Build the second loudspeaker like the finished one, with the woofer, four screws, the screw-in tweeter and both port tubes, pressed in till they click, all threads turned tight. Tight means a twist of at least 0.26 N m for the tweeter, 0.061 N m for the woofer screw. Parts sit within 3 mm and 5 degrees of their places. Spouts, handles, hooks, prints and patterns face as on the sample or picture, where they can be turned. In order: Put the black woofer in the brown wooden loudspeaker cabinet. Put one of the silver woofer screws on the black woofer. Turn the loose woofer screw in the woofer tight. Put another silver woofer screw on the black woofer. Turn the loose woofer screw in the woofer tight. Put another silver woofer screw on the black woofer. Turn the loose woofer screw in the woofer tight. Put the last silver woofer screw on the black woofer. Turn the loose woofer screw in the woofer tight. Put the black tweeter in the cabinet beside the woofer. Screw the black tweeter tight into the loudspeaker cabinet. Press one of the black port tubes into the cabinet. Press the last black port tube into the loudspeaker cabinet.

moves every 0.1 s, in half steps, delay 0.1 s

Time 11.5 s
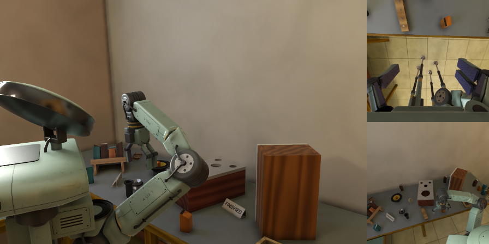C511 R454596535504600501574497433120e500577470

hold
R500494500
R500480500e500482500
R500464500e500464500
R498456500e500456500
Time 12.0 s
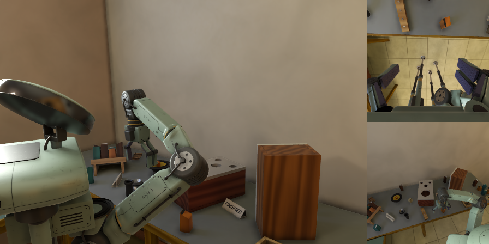C511 R455593535504600501574497433120e500575471

R500452500e498454500
R500456500e500458500
R500468500e504464499
Re504478499
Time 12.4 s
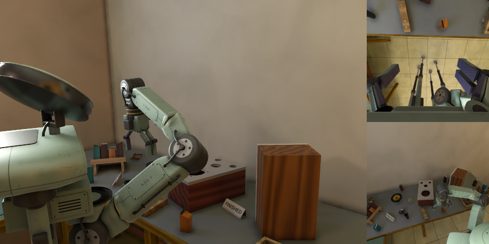C511 R454583535504600501574497433120e500566471

hold
hold
hold
hold
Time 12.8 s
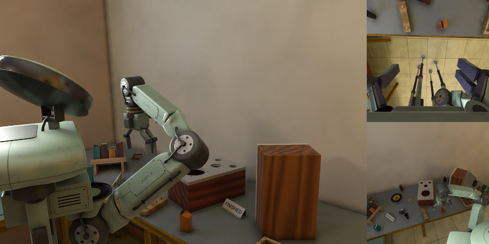C511 R455582535504600501574497433120e500563470

R500498500
R493494505503498505500
R477484516510492514500
R452464530519486530500e505508509
R428436544533480546500e505510509
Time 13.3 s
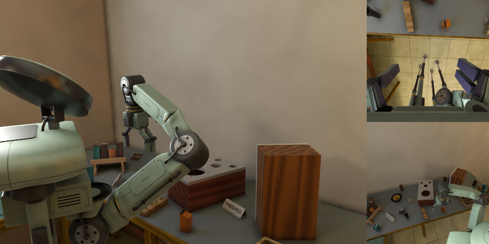C511 R452581536499600504576503435120e501564471

R411400548543474558500e508516514
R401360544551468570500e511522520
R407320533559468581500e514526523
R427288514563470586500e514530523
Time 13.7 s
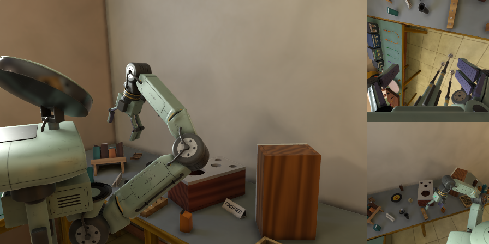C511 R434560546458586528575551457120e502566475

R461272493561474585500e514530523
R496272477555478582500e512530522
R526290466550482577500e513530520
R547326463541488568500e511528518
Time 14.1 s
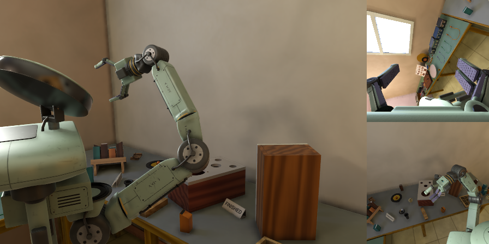C511 R424513545413530541533594502120e504571480

R550370468530492552500e508522514
R538422478519496534500
R520464489
R507488497503498507500
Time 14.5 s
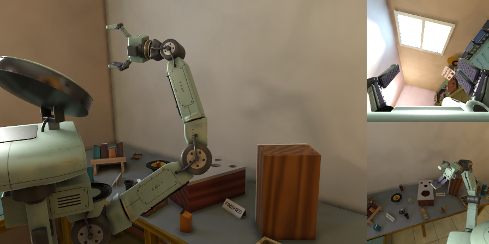C511 R434484539408487537496597525120e505575482

hold
hold
hold
R497500495
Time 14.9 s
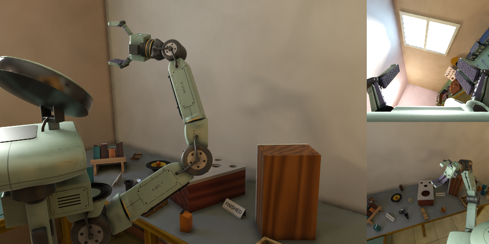C511 R434483538408484535493596526120e505576483

R490496486504494499500
R479488470508486499500
R466482450514476500500
R458476426520466501500
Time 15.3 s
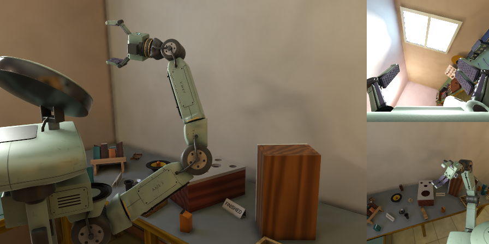C511 R432482535406483530492596528120e505576485

R459472408524458502500e481498550
R467470387530452505500
R480472369535444508500
R500476358538438513500e458502578
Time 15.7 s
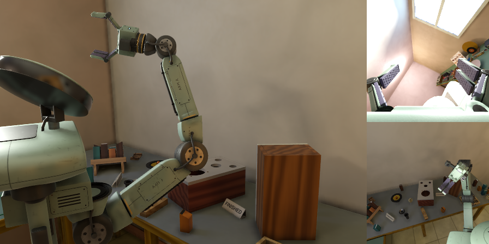C511 R423476515402478498479589541120e501575496

R525480354540434517500e450500577
R553488353541430521500e442500581
R582496364542426527500e435504582
R606506388539426531500e430502577
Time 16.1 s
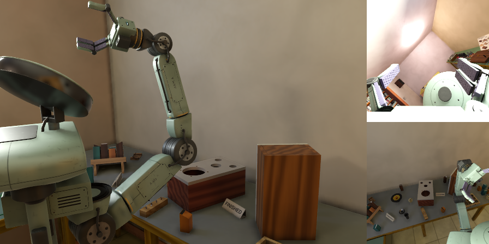C511 R428472483419476447448570548120e491576512

R627518410537428535500e422502574
R638526438532430538500e422502566
R642534465528432539500e423500558
R639538491524436539500e422500552
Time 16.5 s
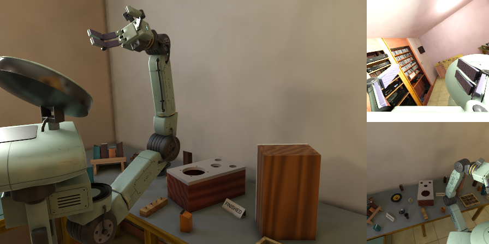C511 R454475463463481409413541527120e476576527

R626542513520442536500e428500541
R611542527515448533500
R590536534512456526500
R571530534508464522500
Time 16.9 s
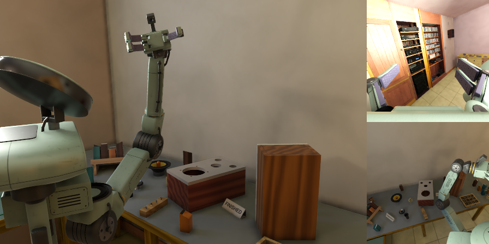C511 R482484465508491401401514491120e461577537

R548522528506474515500
R526514517503486509500
R509506506
hold
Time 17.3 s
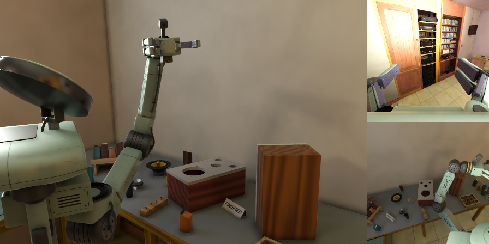C511 R493489471528498404404503472120e454577540

R500500500500498500500
hold
hold
R510506502501496504500
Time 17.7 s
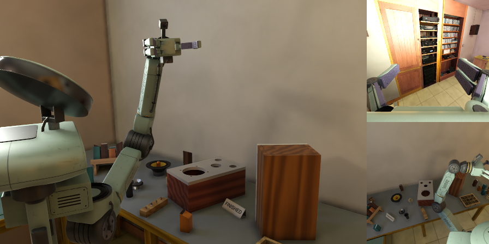C511 R493489471529498404404503471120e453577540

R537528506506486513500e493500503
R574562517514470527500e481502507
R607600539518452540500e459504513
R630636573520436552500e440504518
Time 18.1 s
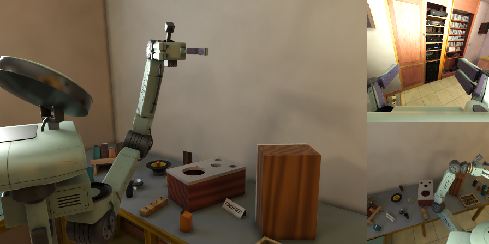C511 R502496472540506409409495460120e451577541

R634670618520420564500e428504518
R616698666519406568500e418502515
R583722713518394572500e405504510
R532728741515390569500e402506506
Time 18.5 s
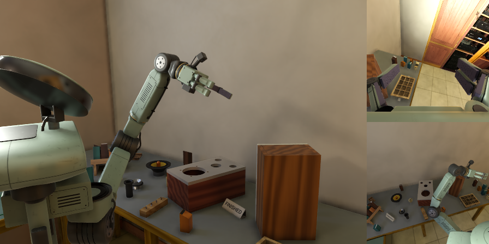C511 R529531496572543445453471416120e436579545

R477722752514390563500e400508501
R428698735513396555500e406506494
R393674711514402547500e413504489
R382638669514418537500e427504488
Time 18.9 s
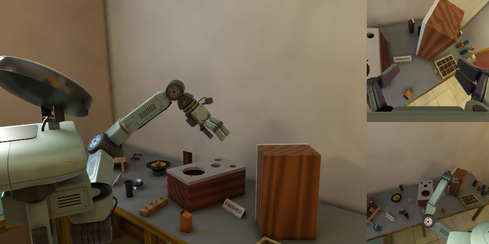C511 R527579548561579508541477412120e415582545

R386608631513432529500e440502486
R405576591510450522500e455502488
R443540547508472514500
R477516518
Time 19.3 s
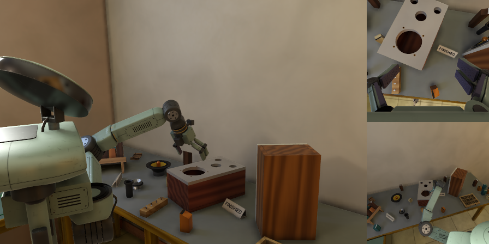C511 R504603578530587538582497443120e402583543

hold
hold
hold
hold
hold
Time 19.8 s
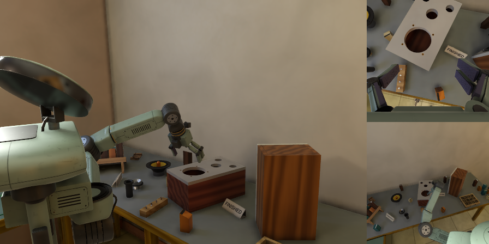C511 R501605580526587541585500447120e401583543

B504502507
B511506521
B519511537
B526515550
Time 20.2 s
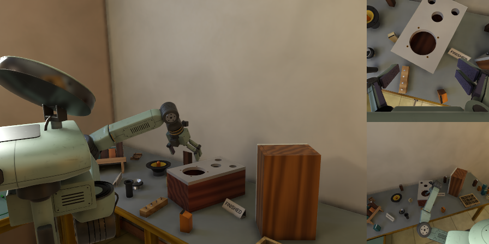C511 R497605588524587543587500450120e399583545

B531518559
B533520564
B533521566
B532520564
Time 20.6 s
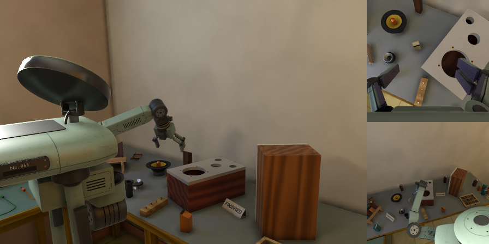C511 R477605621516587546594500467120e389583560

B529517557
B524514547
B517510533
B509505517
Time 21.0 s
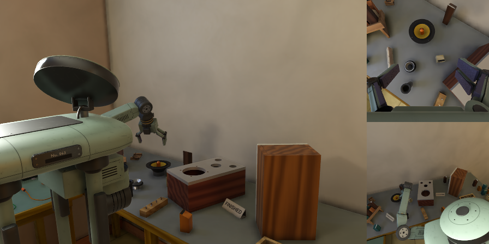C511 R454606647509587548598500483120e377583573

hold
hold
hold
hold
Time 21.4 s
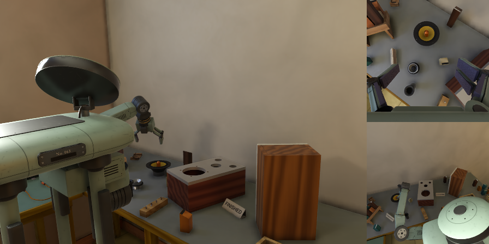C511 R451605649508587548599500484120e374583575

hold
R502504513500500500460
R503508529500500500460
R505514552500498500460
R508518570502498500460
